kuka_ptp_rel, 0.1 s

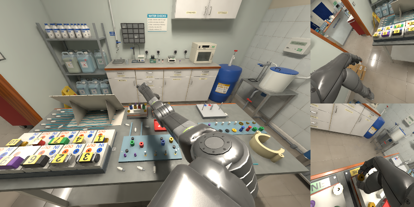R joints 57 28 -3 33 -18 -82 74, 550 -601 77, 0 0 -100, -8 -100 0, 19, tips 14 29 124, 24 63 125, 6 63 126, -10 43 56, -22 42 51. L joints 66 105 -20 100 105 -98 4, 262 523 485, -1 0 -100, -100 0 1, 96, tips 15 12 123, 21 -106 124, 4 -106 125, -13 -107 122, -28 -104 102. Torso joints 385. Base. Head -48 38. Camera 50 -63 640, 53 -59 -61, -75 -67 0

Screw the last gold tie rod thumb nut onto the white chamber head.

R: PTP_REL {A1 -3.36, A2 1.10, A3 0.88, A4 5.15, A5 3.31, A6 1.60, A7 -6.65}
R: GRIP(25.5)
L: PTP_REL {A1 -0.03, A2 -0.03, A3 -0.01, A4 -0.05, A5 -0.03, A6 0.01, A7 -0.03}
